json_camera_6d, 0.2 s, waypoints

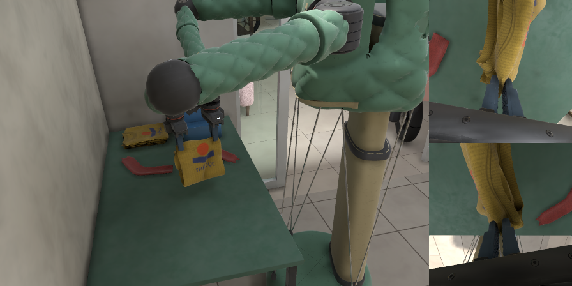R 0 -24 1392, 9 85 51, -41 -44 80, 8. L -131 13 1345, 8 85 52, 41 45 -80, 8. Base. Camera 923, -7 -86 -50
{"right": {"position": [0.000, -0.024, 1.392], "rotation": [-0.908, 0.283, -0.309, -0.409, -0.437, 0.801], "gripper": 0.008}, "left": {"position": [-0.131, 0.013, 1.345], "rotation": [0.910, -0.276, 0.308, 0.405, 0.450, -0.796], "gripper": 0.008}, "base": [0.000, 0.000, 0.000]}

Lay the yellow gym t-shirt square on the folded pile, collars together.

{"right": {"position": [-0.026, -0.039, 1.406], "rotation": [-0.872, 0.327, -0.364, -0.480, -0.425, 0.768], "gripper": 0.005}, "left": {"position": [-0.149, 0.010, 1.350], "rotation": [0.875, -0.319, 0.363, 0.475, 0.429, -0.768], "gripper": 0.004}, "base": [0.000, 0.000, 0.000]}
